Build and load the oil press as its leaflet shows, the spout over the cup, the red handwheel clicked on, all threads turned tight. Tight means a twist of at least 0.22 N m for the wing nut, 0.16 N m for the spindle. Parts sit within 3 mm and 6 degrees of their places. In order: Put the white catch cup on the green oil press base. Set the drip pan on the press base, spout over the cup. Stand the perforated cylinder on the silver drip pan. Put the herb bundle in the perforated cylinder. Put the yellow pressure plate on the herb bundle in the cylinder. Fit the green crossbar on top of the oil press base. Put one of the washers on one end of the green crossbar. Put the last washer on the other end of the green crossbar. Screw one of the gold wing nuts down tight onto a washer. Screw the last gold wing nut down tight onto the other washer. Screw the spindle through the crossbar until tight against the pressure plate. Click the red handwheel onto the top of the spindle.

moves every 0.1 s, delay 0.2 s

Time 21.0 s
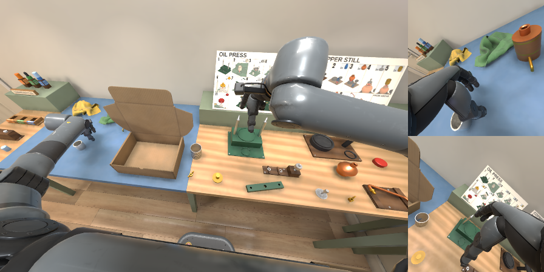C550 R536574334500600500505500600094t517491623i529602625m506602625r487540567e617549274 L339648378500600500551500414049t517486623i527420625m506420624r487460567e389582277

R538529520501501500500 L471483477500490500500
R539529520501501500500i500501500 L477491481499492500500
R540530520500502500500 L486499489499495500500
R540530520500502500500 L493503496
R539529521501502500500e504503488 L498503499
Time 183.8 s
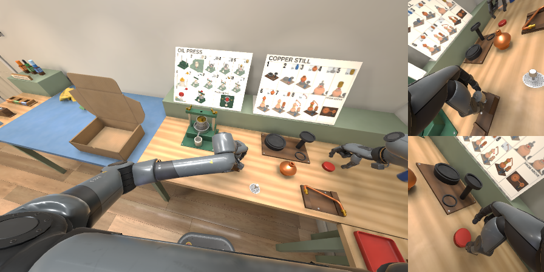C550 R663645335500600500482500598029t517515624i526578625m506543575r487540567e628553247 L540644336500600500423500436012t516475624i525436626m506456575r487459566e435604295

Lt502486497i499515495m500500497r500500497
L500501500t502484496i499515495m500500497r500500497
Lm500500497r500500497
Lm500500497r500500497
hold
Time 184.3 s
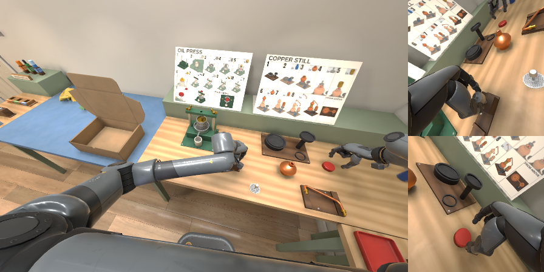C550 R663645335500600500482500598029t517515624i526578625m506543575r487540567e628553247 L540644337501600499423500436012t516477623i525439624m506456570r487459562e434604295

Lm500500497r500499497
hold
Lm500500497r500499498
hold
Lt504485497m500499498r500499499
Rt500497500i500504500m500500504
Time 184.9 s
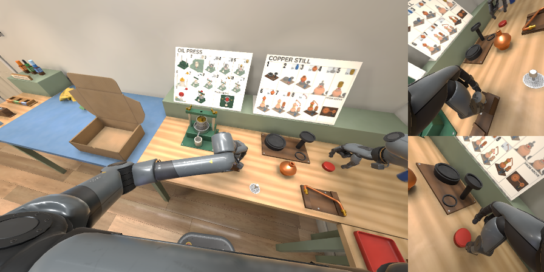C550 R663645335500600500482500598029t517515624i526578625m506543575r487540567e628553247 L540644337501600500423500436012t515476623i525439625m506456566r487458558e434604295

Rt500489501i501513501m500506523
Rt500479500i502519500m500529543
Rt500476498i502523498m500552543
Rt500482497m500555525
Ri501509498m500534506
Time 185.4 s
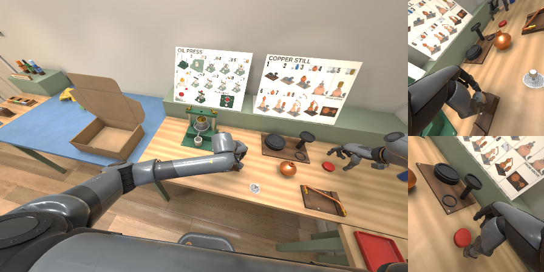C550 R663645335500600500482500598059t516500625i528594626m506558610r487540567e628553247 L540644337501600500423500436013t516476623i525439625m506455564r486457557e434604295

Rm500517500
hold
R500501500t500502501i500497501m500496500
R499506501t500508502i499492501m500489500
R498513501500501500500t500511502i499488501m500489500
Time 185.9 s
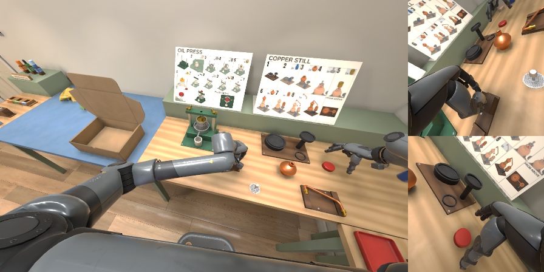C550 R663645335500600500482500598096t516487622i529606623m506606625r487540567e628553247 L540644337501600500423500436013t516476623i525439625m506455564r486457557e434604295

R498522501t500511501i499490500m500488500
R498529500t500512500m500488500
R498526500t500510500i499494499m500488500
R499518500t500511500i499491500m500488500
R500508501500500500500t500511500i499490500m500488500
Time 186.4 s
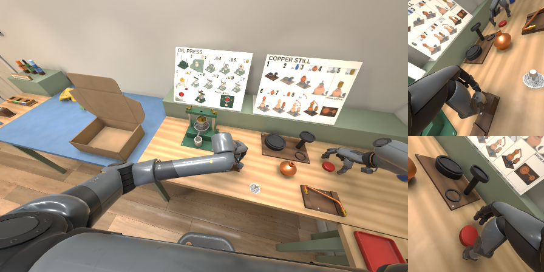C550 R662655335500600500482500598069t517503624i528591625m506587625r487540567e627559249 L540644337501600500423500436013t516476623i525439625m506455564r486457557e434604295

Rt500510500i499489500m500489500
Rt500509500i499489500m500494500
Rt500499500i500499500m500498500
Rt501511498i500498499m500493497r500500499
Rt502524495i500493498m500487495r500500497
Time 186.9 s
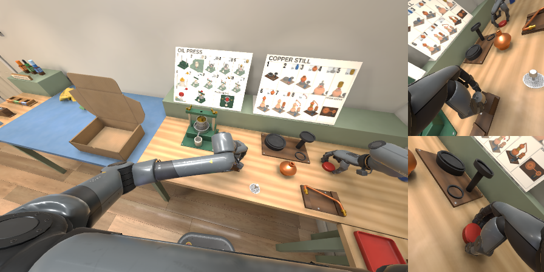C550 R662658335500600500482500598046t517513624i526576625m506575626r487540567e626563251 L540644337501600500423500436013t516476623i525439625m506455564r486457557e434604295

Rt503533492i499487497m500484494
Rt502530493r500500497
Rt502533492i499484497m500480494r500500497
Rr500500497
Rr500500497
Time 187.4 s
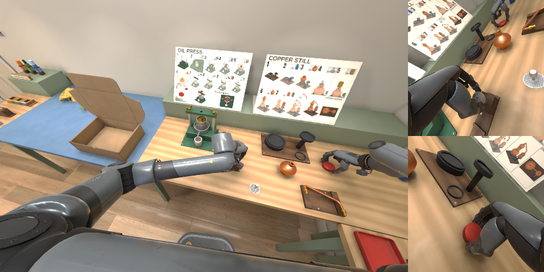C550 R662658335500600500482500598044t517515623i526576624m506575625r487540563e626563251 L540644337501600499423500436013t516476623i525439625m506455564r486457557e434604295

hold
Rt503527494i499489498m500484495r500501497
Rt502524496i499491499m500485496
Rr500501498
Rt502524495r500501499
hold
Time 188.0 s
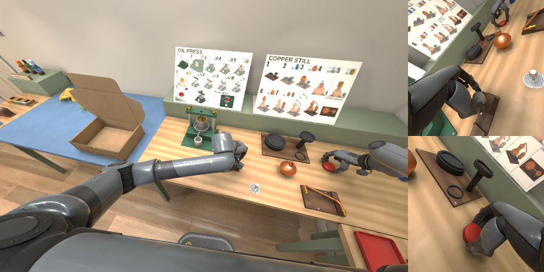C550 R662658335500600500482500598044t516514624i526576625m506574625r487541558e626563251 L540644337501600499423500436013t516476623i525439625m506455564r486457557e434604295

hold
R498495500t503528494i499488497m500483494r500501499 L499497500
R496490501t503531493i499487497m500482494 L499492500
R490482503t504534491i499485497m500480493 L499483501500499501500
R482475505 L497476503
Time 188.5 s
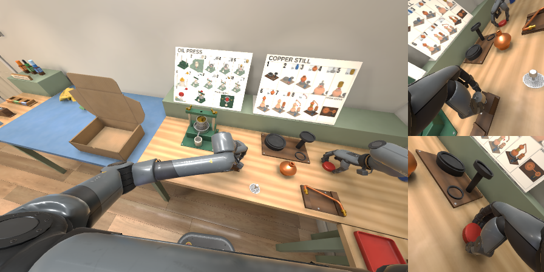C550 R661657335500600500482500598044t516514624i526575624m506574625r486543557e626562250 L539644337500600499424500436013t516476623i525439625m506455564r486457557e434604295

R472469508 L492471509501497500500
R463467511499499501500 L486470517501495500500
R457468513t503530493i499487498m500482494e500472494 L481470526500493500500e491485511
R455472514500499500500t503533491i499485497m500480493e499476496 L476471532500492500500
R453479514t502530493i499487498m500482494 L474471535500491500500
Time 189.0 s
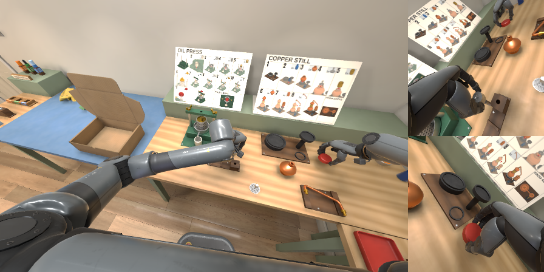C550 R647642339500600500482500598043t517515624i526575625m506574625r486543556e628549246 L535630342500600500427500431013t516476623i525439625m506455564r486457557e433600298

R451485514500499501500t503533491i499485497m500480493 L473471536500490501500
R449490515500499501500 L473471536500490501500
R448495516500499501500 L473472536500490500500
R447498516500499500500t502530493i499487497m500482494 L473473536500490500500
R447498516500499500500t502532492i499486497m500481493 L472473537500490500500
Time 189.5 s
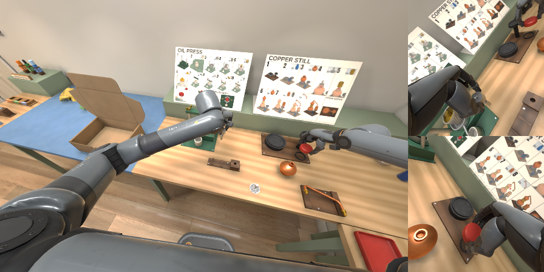C550 R621633347500600499480501598043t517515624i526575625m506574625r486543556e628542245 L521614361500600500441499419013t516476623i525439625m506455564r486457557e428592304

R447498516t502529493i499488497m500482494 L473472536501490501500
R448498516501499501500t503532492i499486497m500481493 L473473536501490501500
R453499514t503529494i499488498m500482494e494510521 L473476536500490500500
R460499512501499500500t502527494i499489498m500483494e494509519 L474480534500491500500
R472498509t502524495i499490498m500485495 L477487530501492500500
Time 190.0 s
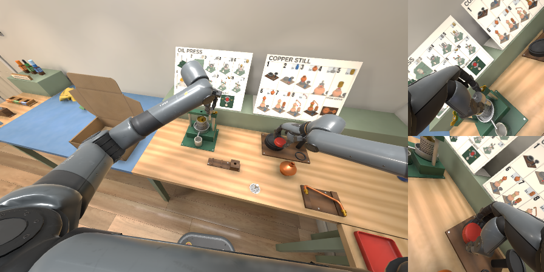C550 R592632356499600500478500598043t516515624i526575624m506574625r486543556e626548253 L506600381499600500457500410013t516476623i525439625m506455564r486457557e427583308

R483499504500499500500 L482495523501494500500
R492498502 L490499513501496500500
L496502505
L499502502500499500500
hold
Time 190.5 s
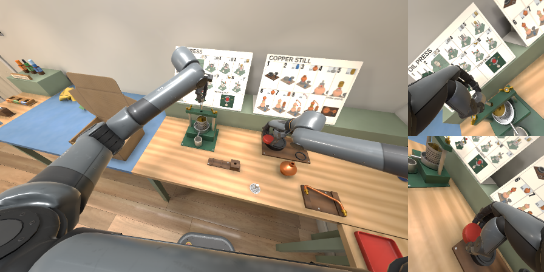C550 R581632359500600500477500597044t517514623i526575624m506574625r486543556e624551259 L497595393500600500468500405013t516476623i525439625m506455564r486457557e427578311

hold
Rt502528494i499489498m500483494
Rt503531493i499487498m500482494
Rt502529494i499488498
Rt502524495i499491498m500485495 L499501499
L500504500
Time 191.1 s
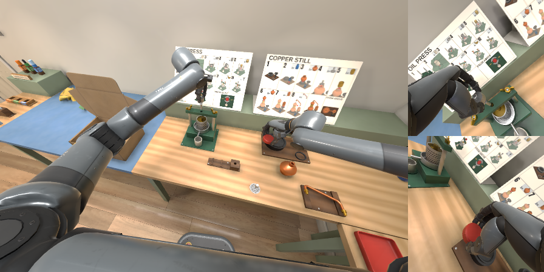C550 R582632359500600500477500597044t517514623i526575624m506574625r486543556e624551259 L496596394500600500468500405013t516476623i525439625m506455564r486457557e428578311

L500510501
Rt502526495i499490499m500484495 L500518501
Rt502529494i499488498m500482494 L500522500
Rt503532492i499486497m500481493 L500522500
Rt503531493i499487498m500482494 L500519499
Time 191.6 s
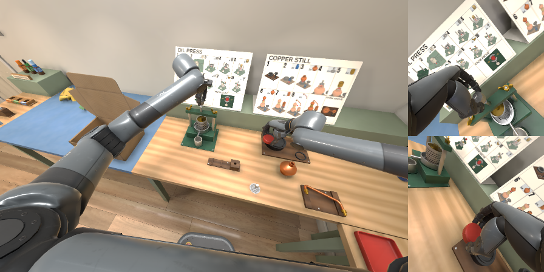C550 R582632359499600500477500597044t517514623i526575624m506574625r486543556e624551259 L496601394500600500468500405013t516476623i525439625m506455564r486457557e427580310

Rt502524496i499491499m500485495 L500513499
L500506500e498499499
hold
hold
hold
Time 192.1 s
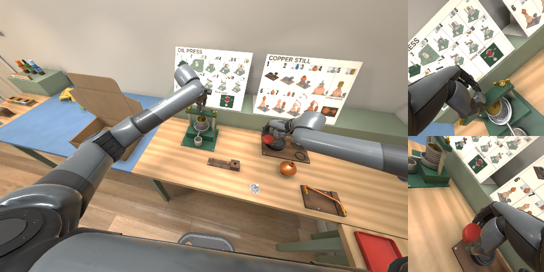C550 R582632359499600500477500597044t516514623i526575625m506574625r486543556e624551259 L496609394500600500468500405013t516476623i525439625m506455564r486457557e427583308

hold
Rt503530493i499488497m500483494 L500500490t501492499i499508498
Rt503533492i499487497m500481493 L500498481t500499500i500501500
Rt503535491i499486497 L499499477t500504500i500502499
L493499477t500507501i500503499
L486499480t500506500i500502499
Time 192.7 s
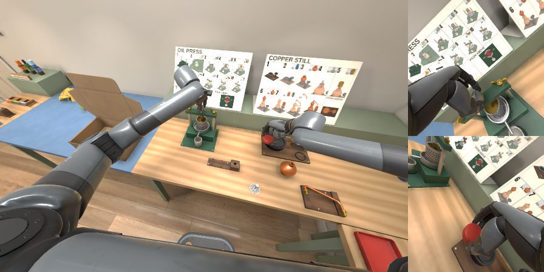C550 R581632359499600500477500597044t516514624i526575624m506574625r486543556e624551259 L497608390500600500468500405010t517471623i525434626m506455564r486457557e425584306

Rt503531493i499488498m500482494 L482499486t500505500i500497499m500500501
Rt502525495i500491498m500485495 L483501498t500508500i501488500m500501505r500501504
L486501509t500508500i501487500m500501507r500501505
L493500515t500504500m500501507r500501505
R501501500i499491499 L498500519t500501500i501488501m500500506r500501505
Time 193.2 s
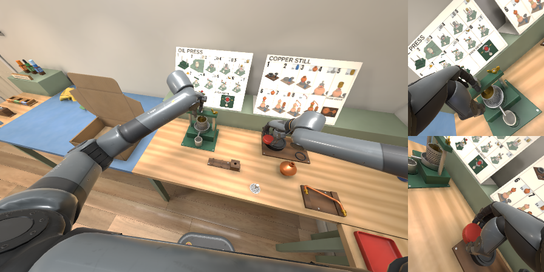C550 R582632359500600500477500597044t516514624i526575624m506574625r486543556e625551260 L491608383500600500468500405021t516481623i525432625m506456565r487458558e418587303

R501501501 L506501518t500499500i501486501r500501505
Rt503526495i499490499m500484495 L514502513i501484501
Rt502525495m500485495 L520502503i501485501m500500501
R503500499i499491498 L522500492
R502499498500501500500 L515498484
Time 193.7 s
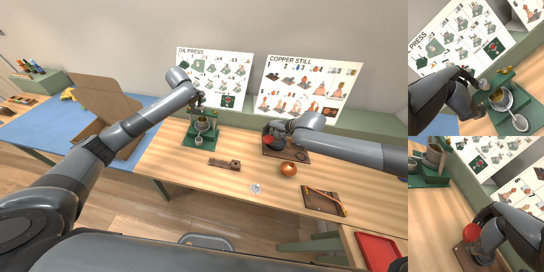C550 R582632359500600500477500597044t517514623i526575625m506574625r486543556e625551259 L490609390500600500469500405028t516485623i526424624m506456574r487460566e422585305

R499499498 L506499481i499504500
R496499500500500500500t502526495i499490498m500484495 L497500483i499507500
Rt502529493i499488498m500483494 L491501487i499508500
Rt503533492i499487497m500481493 L487501494i499506500
R500500501t503534491i499486497m500480493 L484500502i499505500
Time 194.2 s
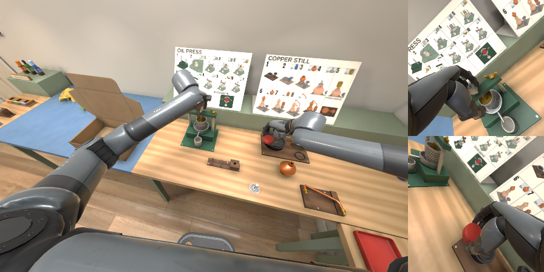C550 R582632359499600500477500597044t517514623i526575624m506574625r486543556e624551260 L495609384500600500468500405031t517485623i527418625m506456574r487460566e421587304

L483500511
L485501518
R499500501t502531493i499488498m500482494 L493502521
Rt502524496i500491499m500485496 L502503520i501491501
Rm500485495 L512502514i501489501
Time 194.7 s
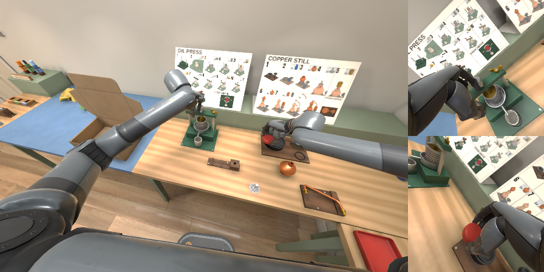C550 R582632359499600500477500597043t517514623i526575624m506574625r486543556e624551260 L489608385500600500468500405024t517485623i525432624m506456575r487460566e418587303

R503501500 L519501505i501488501e511495508
R503500498 L520500495i501491500
L519500486
Rt502527495m500484495 L512499481500501500500i500502500
Rt502530493i499489498m500483494 L503499480i499505500
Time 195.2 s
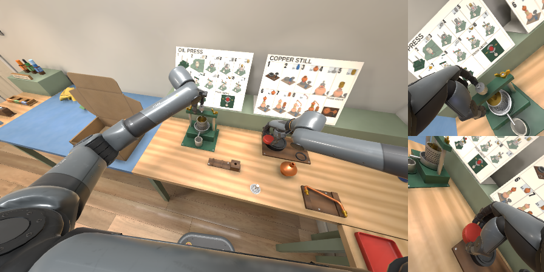C550 R582632358500600500477500597044t517514624i526575625m506574625r486543556e625551259 L493609390499600500469500405031t517485623i527417625m506456575r487460566e422584305

R498500501t503533492i499487498m500481494 L493500485i499506500
Rt503534491i499486497m500480493 L487500492i499506500
L485501500
Rt502531493i499487498m500482494 L483501508
R498499501t502524495i500491498m500485495 L485501516
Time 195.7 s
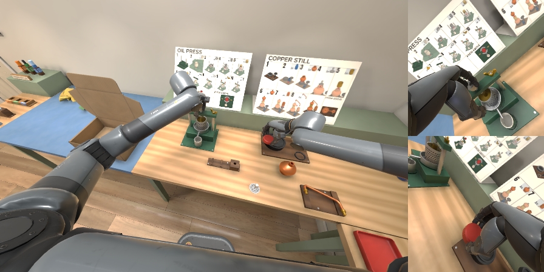C550 R582632359499600500477500597043t517514624i526575625m506574625r486543556e624551260 L494609382500600500468500405030t517485623i527420625m506456575r487460566e419587303

L489502521
R499501502 L499503522i501491501
L509503518i501488501
R503502500t502526495i499490499m500484495 L517502508i501487501
R504500499t502530493i499488498m500482494 L520500498i501491500
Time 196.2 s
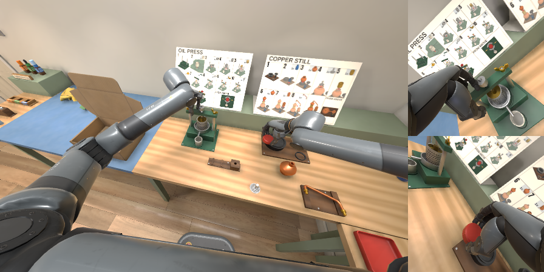C550 R582632359500600500477500597044t516514624i526575624m506574625r486543556e625551260 L488609389500600500468500405024t517485623i526431624m506456575r487460566e419585304

R502499498t503533492i499487498m500481493 L520499487i500495500
Rt503531493 L514499482
Rt502524495i500491498m500485495 L504500481i499504501
L496500484i499506501
R498500501 L489500490i499506500
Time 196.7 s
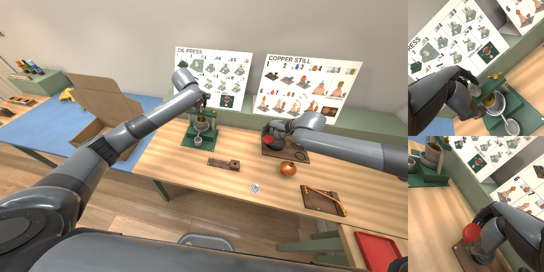C550 R582632359499600500477500597044t516514623i526575625m506574625r486543556e624551259 L495609387499600500468500405032t517485623i527415625m506456575r487460566e422586305

Rt502527495i500490499m500484495 L485501497i499506500
Rt503530493i499489498m500483494 L483501507
Rt503533492i499487498m500481493 L483501515i500502500
R498500502t503534491i499486497m500480493 L487502521i500497500
R499501502 L496502522i501492500
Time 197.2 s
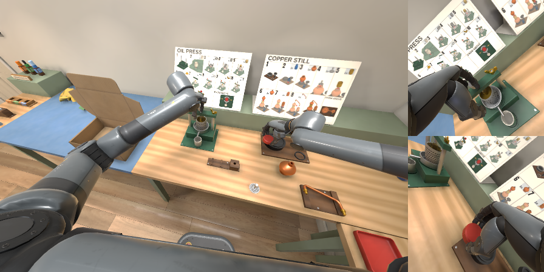C550 R581632359499600500477500597044t516514623i526575625m506574625r486543556e624551260 L491609383500600500467500406026t516485623i526428625m506456575r487460566e417587303

Rt503527494i499490498m500483494 L507503518i501488501
Rt502524496i500491499m500485495 L515502510i501487501
R503500499 L520500500i501489501
R503499498 L521499491i500492500
L516499483i500499500
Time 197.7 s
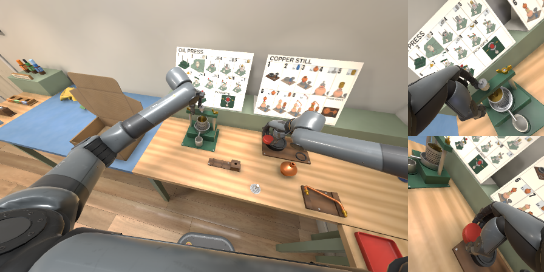C550 R582632359500600500477500597044t517514623i526575625m506574625r486543556e625551259 L490609390499600500469500405028t517485623i526424625m506456575r487460566e422585305

L508500480i499504500e495503496
L499500483i499506500
R497500501 L490500488i499506500
L486500496i499505500
L484501504
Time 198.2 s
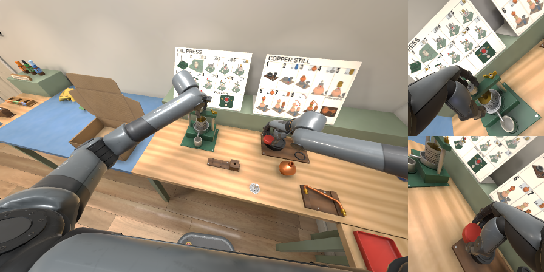C550 R582632359499600500477500597044t517514624i526575625m506574625r486543556e624551259 L496609384499600500468500405032t517485623i527417625m506456575r487460566e421587304

L484501512i500502500
L485501519
L493502522i500493501
L502503521i501489501
L512503513i501487501
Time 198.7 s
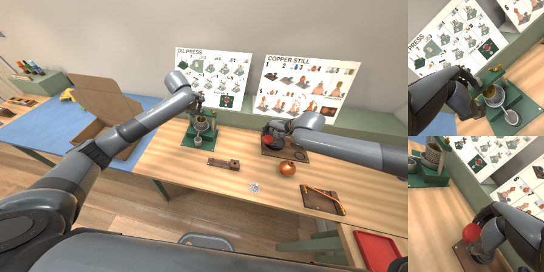C549 R581632359499600500477500597044t517514624i526575625m506574625r486543556e624551261 L489609385499600500467500406024t517485623i526431624m506456575r487460566e417587303

R503501500 L520501504i501487501
L521499493i501491501
R502499498 L518499485
L509500481i500502500
R499499499 L500500482i499505500
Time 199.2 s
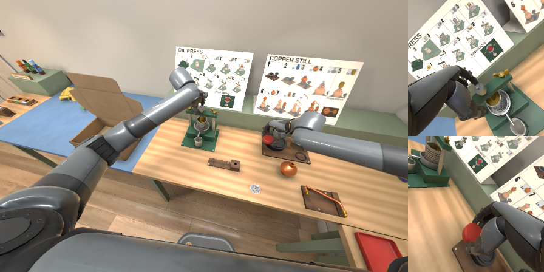C550 R582632359499600500477500597044t517514624i526575625m506574625r486543556e624551259 L493610389499600500468500405032t517485623i527415625m506456575r487460566e423585305

R497499501 L492500487i499506500
L487500493i499506500
L485500501i499505500
L482500510i499506499
R498500500 L484501518i500501500
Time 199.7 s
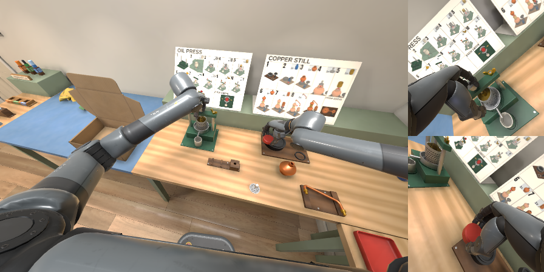C550 R581632359499600500477500597044t517514624i526575625m506574625r486543556e624551259 L494610382500600500467500406031t516485623i527419625m506456575r487460566e419588302

L490502522
L501503521i501491501
L511503517i501488501
R503501500 L523503514i501487501
R504500499 L528503512i501491501
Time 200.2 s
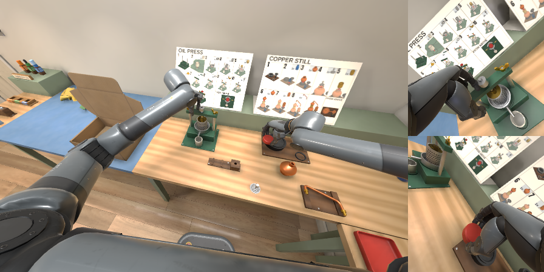C550 R582632359500600500477500597044t517514624i526575625m506574625r486543556e625551260 L488609388500600500468500405024t517485623i525432624m506456575r487460566e420586304

L520502507
Li500502500
R498499500 Li499504500
R497499500 L496499500
Le496497501
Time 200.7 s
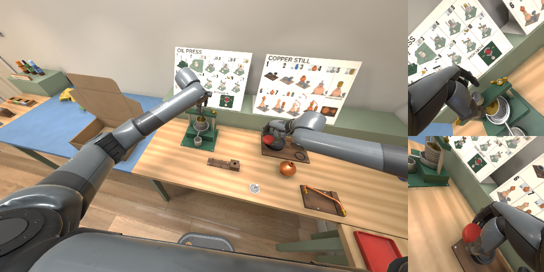C550 R582632359499600500477500597044t517514624i526575625m506574625r486543556e624551259 L497611394499600500468499405030t517485623i527419625m506456575r487460566e427585308

R500500500 L500500500
hold
hold
hold
L500500500t500495501i499506500
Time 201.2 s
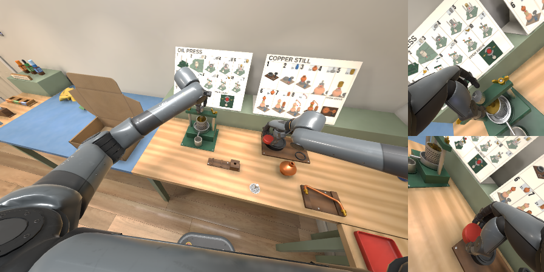C550 R582632359499600500477500597044t517514624i526575625m506574625r486543556e624551259 L496611394499600500468500405029t516485623i526422625m506456575r487460566e426584308

Lt500489500i499512499
Lt500489500i499513500
Lt500489500i499513500
Lt501498500i500503500
Lt501494498i500505497m500500499r500500499
